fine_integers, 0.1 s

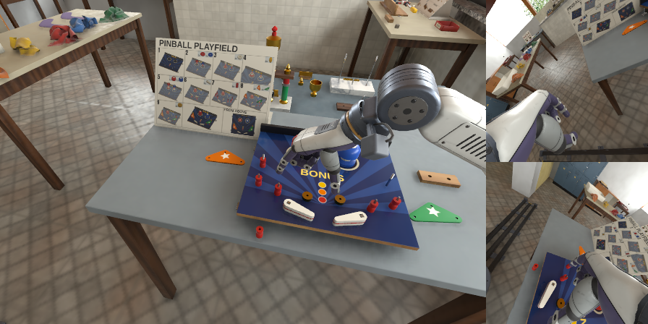R 419 -215 966, -6 0 -100, 67 74 -4, 71, tips 15 -12 123, 15 105 123, 6 44 75, -10 40 66, -21 39 60. L 379 443 1007, 0 0 -100, -99 10 0, 18, tips 15 -24 124, 15 -70 125, 6 -44 74, -10 -40 66, -21 -39 59. Base. Head -13 44. Camera 130 -18 1329, 70 -16 -70, -22 -98 0
41936,-21478,96561,-11146,-28756,344,7122,1472,-1172,12288,1481,10539,12343,645,4360,7461,-978,4003,6600,-2136,3867,5971,37887,44296,100669,-21030,23311,45,1832,1477,-2359,12417,1525,-6998,12547,625,-4385,7384,-954,-4001,6610,-2125,-3863,5924,0,0,0,-2210,7687

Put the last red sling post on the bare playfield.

41537,-17088,96865,-9255,-29662,223,7123,1480,-1152,12325,1475,10533,12345,647,4334,7442,-982,3995,6599,-2099,3880,5898,37897,44310,100686,-21035,23311,20,1794,1472,-2369,12417,1459,-6989,12547,616,-4399,7407,-960,-4000,6623,-2071,-3873,5857,1,3,0,-2210,7687
